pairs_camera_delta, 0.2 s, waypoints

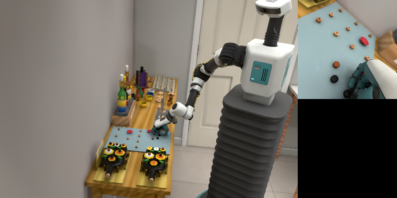R 66 233 1740, -4 89 45, -99 -9 9, 11, tips 18 28 106, 18 65 107, 6 44 75, -10 40 66, -21 39 60. Base. Camera 977, 4 -89 -45

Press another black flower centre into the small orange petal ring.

position x=+0 y=+1 z=+1 rotation rx=+0.0 ry=+0.0 rz=+0.0 grip=-7 thumb thumb_x=+0 thumb_y=+5 thumb_z=+0 index index_x=+0 index_y=-4 index_z=+1 middle middle_x=+0 middle_y=+0 middle_z=+0 ring ring_x=+0 ring_y=+0 ring_z=+0 little little_x=+0 little_y=+0 little_z=+0
